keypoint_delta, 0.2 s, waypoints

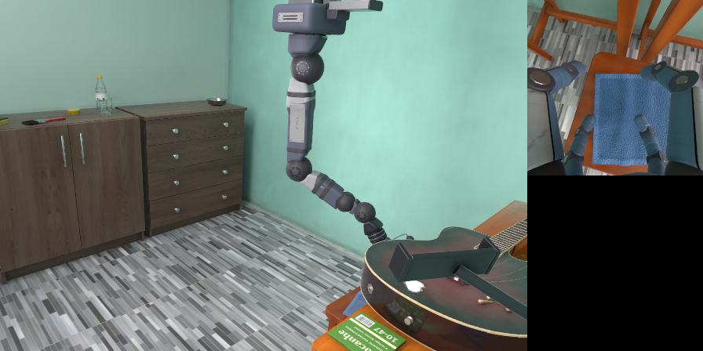R 492 725 1130, 51 79 -34, -86 43 -28, 98, tips 0 -61 147, 53 0 147, 0 53 147, -53 0 147. Base. Camera 1282, 2 32 95, 100 -5 0

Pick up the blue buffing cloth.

R502523497488506497512494505t500509500i495500500m500495500r506500500
